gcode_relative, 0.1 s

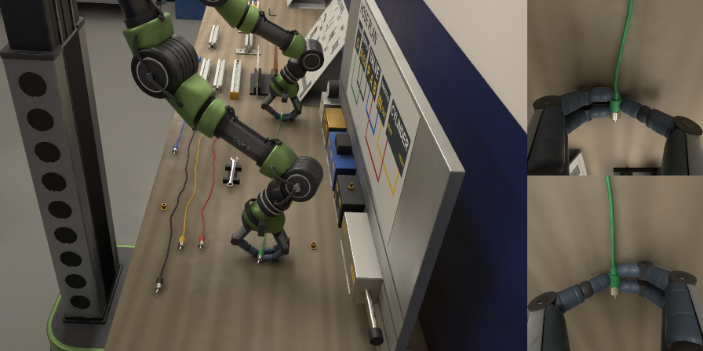R 421 -379 -1, 0 0 -100, 100 -9 0, 8, tips 0 -14 128, 12 11 130, -12 11 130. L 481 244 -1, 0 0 -100, -100 10 0, 8, tips 0 14 128, 12 -11 130, -12 -11 130. Base. Camera 389 -1230 826, 3 81 -58, 100 1 5

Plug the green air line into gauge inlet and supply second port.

T1 G91 G1 X1.7 Y1.1 Z6.2 A0.2 B-0.8 C0.5 S0.0
T2 G91 G1 X1.5 Y-0.4 Z5.4 A-0.2 B-0.6 C-0.3 S0.0
